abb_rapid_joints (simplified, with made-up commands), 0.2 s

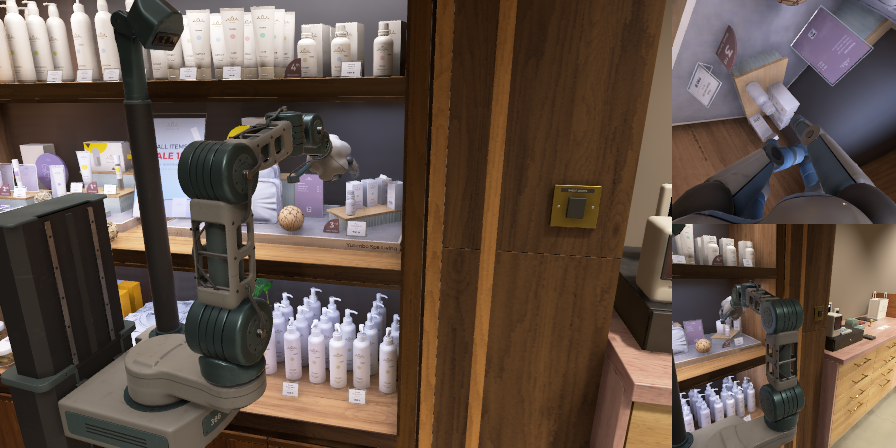R joints 6 -91 -6 96 0 30 0, 264 502 183, 6 86 -51, 4 51 86, 0, tips 0 23 145, 25 0 168, 0 34 167, -25 0 168. Torso joints 539. Camera 635 -639 421, -31 90 -30, 95 32 -2
MoveAbsJ [5.7,-91.4,-5.8,96.1,-0.1,30.3,-0.1], v10, fine, tool0;
g_MoveTo 0.0;
Set_thumb [0.0,23.2,144.9];
Set_index [25.2,0.0,167.6];
Set_middle [0.0,33.6,166.8];
Set_ring [-25.2,0.0,167.6];
Set_torso [539.2];

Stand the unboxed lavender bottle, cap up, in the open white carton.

MoveAbsJ [4.7,-91.7,-4.0,97.2,2.2,28.8,-0.2], v150, fine, tool0;
Set_thumb [0.0,25.9,142.8];
Set_index [24.7,0.0,167.3];
Set_middle [0.0,30.4,166.5];
Set_ring [-24.7,0.0,167.3];
